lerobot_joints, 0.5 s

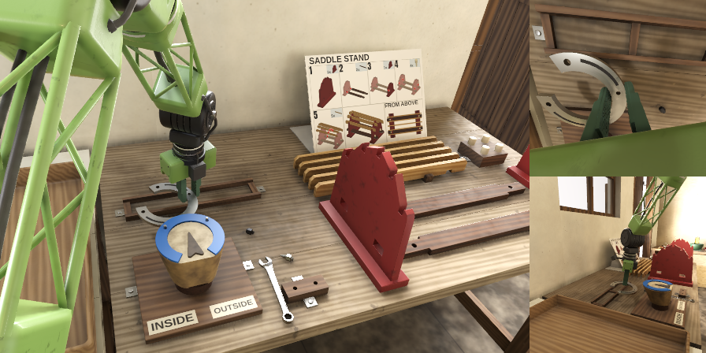R joints -11 40 101 6 32 129, 874 170 75, 11 8 -99, 84 -55 5, 24. Torso joints 561. Base. Camera 173 -189 692, 79 21 -57, 30 -95 7
{"j1.pos": -10.8, "j2.pos": 39.7, "j3.pos": 101.2, "j4.pos": 6.5, "j5.pos": 32.3, "j6.pos": 128.5, "grip.pos": 23, "t1.pos": 560.6, "forward.pos": 0.0, "left.pos": 0.0, "turn_left.pos": 0.0}

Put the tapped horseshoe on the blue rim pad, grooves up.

{"j1.pos": -10.9, "j2.pos": 32.3, "j3.pos": 97.0, "j4.pos": 3.7, "j5.pos": 46.6, "j6.pos": 83.7, "grip.pos": 0, "t1.pos": 560.7, "forward.pos": 0.1, "left.pos": -0.1, "turn_left.pos": 0.0}
